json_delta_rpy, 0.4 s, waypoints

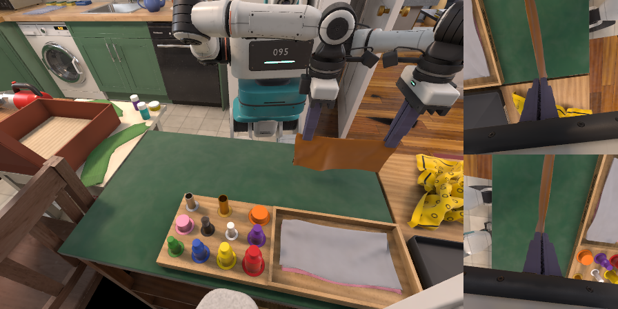R 428 41 180, 2 -1 -100, 98 -20 2, 2. L 466 239 180, 2 -1 -100, -98 20 -2, 2. Base. Camera 873 -146 553, -71 -3 -70, 0 100 -5

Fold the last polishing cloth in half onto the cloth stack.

{"right": {"position": {"x": 52.1, "y": -13.0, "z": 9.9}, "rotation": {"roll": -1.6, "pitch": -6.3, "yaw": 0.1}, "grip": 0.00}, "left": {"position": {"x": 53.0, "y": -13.5, "z": 10.2}, "rotation": {"roll": -1.1, "pitch": -6.6, "yaw": 0.0}, "grip": 0.00}}
